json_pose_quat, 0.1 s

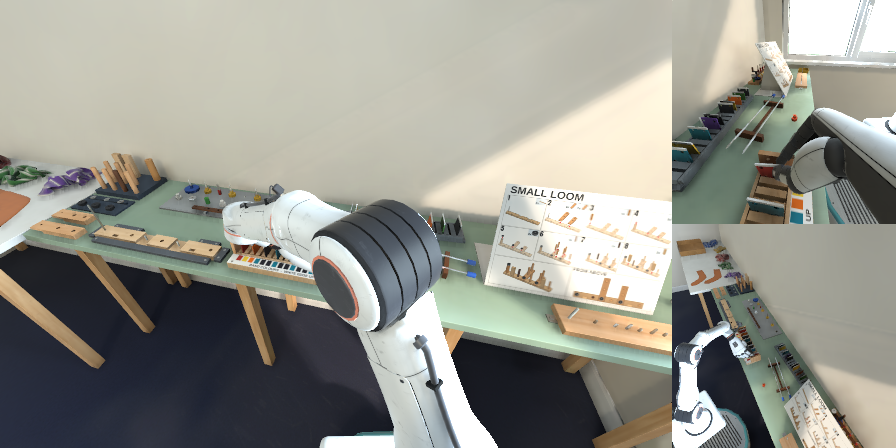R 592 161 81, 51 -24 -83, -37 -93 5, 0, tips 22 56 176, 23 76 178, 9 63 94, -14 60 84, -31 58 76. Camera 27 157 643, 78 -1 -62, -1 -100 0
{"arm": {"position": [0.592, 0.161, 0.081], "rotation": [0.077, 0.940, -0.174, 0.283], "gripper": 0.000, "thumb": [0.022, 0.056, 0.176], "index": [0.023, 0.076, 0.178], "middle": [0.009, 0.063, 0.094], "ring": [-0.014, 0.060, 0.084], "little": [-0.031, 0.058, 0.076]}}

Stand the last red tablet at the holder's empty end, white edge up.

{"arm": {"position": [0.589, 0.163, 0.077], "rotation": [0.076, 0.940, -0.174, 0.284], "thumb": [0.024, 0.061, 0.175], "index": [0.024, 0.072, 0.178], "middle": [0.009, 0.063, 0.093], "ring": [-0.014, 0.060, 0.083], "little": [-0.030, 0.058, 0.075]}}
